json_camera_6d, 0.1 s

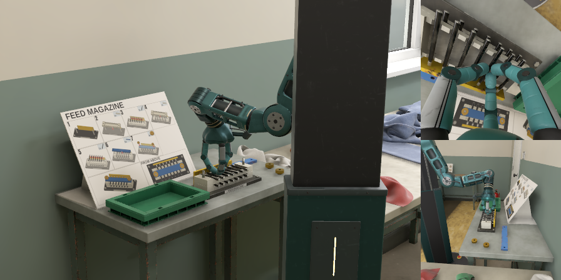R 24 94 2095, 0 96 26, -71 19 -68, 4, tips 0 -13 151, 8 5 150, -8 5 150. Base. Camera 707, 0 -96 -27
{"arm": {"position": [0.024, 0.094, 2.095], "rotation": [0.709, 0.183, -0.681, -0.705, 0.188, -0.684], "gripper": 0.004, "thumb": [0.000, -0.013, 0.151], "index": [0.008, 0.005, 0.150], "middle": [-0.008, 0.005, 0.150]}, "base": [0.000, 0.000, 0.000]}

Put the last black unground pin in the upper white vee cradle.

{"arm": {"position": [0.024, 0.093, 2.094], "rotation": [0.709, 0.183, -0.681, -0.705, 0.188, -0.684], "gripper": 0.016, "thumb": [0.000, -0.017, 0.152], "index": [0.015, 0.009, 0.152], "middle": [-0.014, 0.009, 0.152]}, "base": [0.000, 0.000, 0.000]}
